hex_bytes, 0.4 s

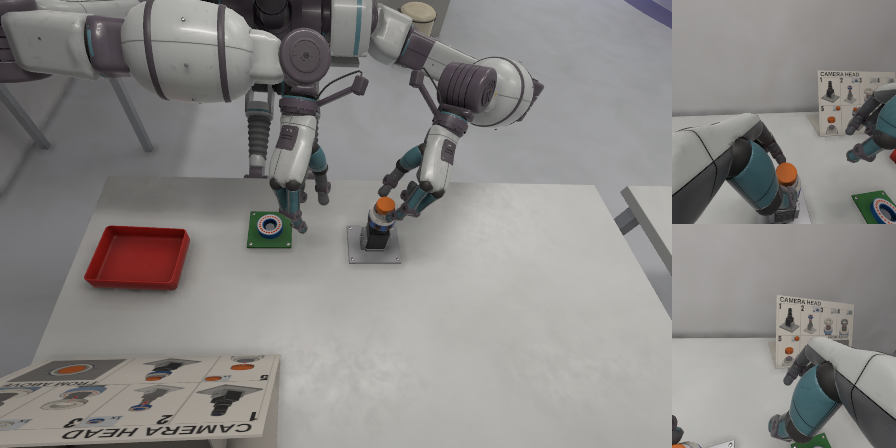R -2 535 391, 29 94 -20, -49 -3 -87, 34, tips 22 20 153, 22 96 155, 8 54 93. L 150 558 437, -54 83 -11, -16 2 99, 24, tips 22 -27 153, 22 -88 155, 8 -54 93. Camera 720, 6 83 56, 100 -8 0

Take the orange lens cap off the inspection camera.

8017FF800800800800B5E8008008008008008008008008007FF8007FF800800800DE38037C080180B815804800800800
